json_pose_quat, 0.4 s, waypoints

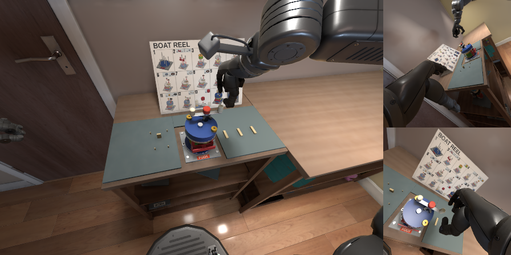R 448 -185 220, 1 0 -100, 100 -7 1, 21, tips 16 22 107, 17 72 108, 6 43 74, -10 40 66, -22 39 59. L 388 345 186, 21 -45 -86, -37 78 -50, 96, tips 15 12 123, 21 -106 124, 4 -106 125, -13 -107 122, -28 -104 102. Base. Head -13 40. Camera 155 -17 462, 63 -17 -75, -22 -97 4
{"right": {"position": [0.448, -0.185, 0.220], "rotation": [0.002, 0.731, 0.683, 0.004], "gripper": 0.021, "thumb": [0.016, 0.022, 0.107], "index": [0.017, 0.072, 0.108], "middle": [0.006, 0.043, 0.074], "ring": [-0.010, 0.040, 0.066], "little": [-0.022, 0.039, 0.059]}, "left": {"position": [0.388, 0.345, 0.186], "rotation": [0.057, -0.210, 0.943, -0.254], "gripper": 0.096, "thumb": [0.015, 0.012, 0.123], "index": [0.021, -0.106, 0.124], "middle": [0.004, -0.106, 0.125], "ring": [-0.013, -0.107, 0.122], "little": [-0.028, -0.104, 0.102]}, "base": [0.000, 0.000, 0.000], "head": [-0.227, 0.697]}

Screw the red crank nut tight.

{"right": {"position": [0.407, -0.236, 0.234], "rotation": [0.002, 0.730, 0.683, 0.002], "thumb": [0.017, 0.022, 0.107], "index": [0.017, 0.073, 0.107], "ring": [-0.010, 0.040, 0.065]}, "left": {"position": [0.388, 0.344, 0.187], "rotation": [0.057, -0.209, 0.943, -0.253]}, "head": [-0.230, 0.697]}
